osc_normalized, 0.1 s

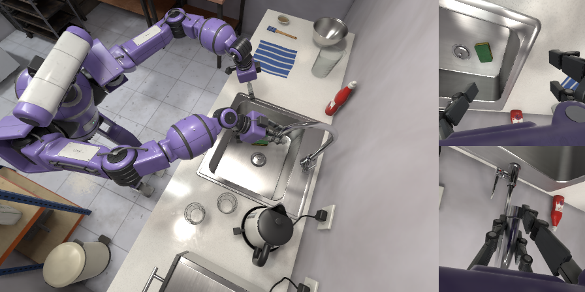R 854 226 1148, 82 33 -47, -37 93 1, 22. L 653 481 1046, 28 14 -95, -47 88 -1, 128. Camera 779 -197 1844, -16 38 -91, 91 42 1

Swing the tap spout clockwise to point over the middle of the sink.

[-0.017, 0.086, -0.001, 0.000, -0.001, -0.005, 0.74, -0.029, 0.035, 0.010, -0.001, 0.003, 0.011, -1.00]
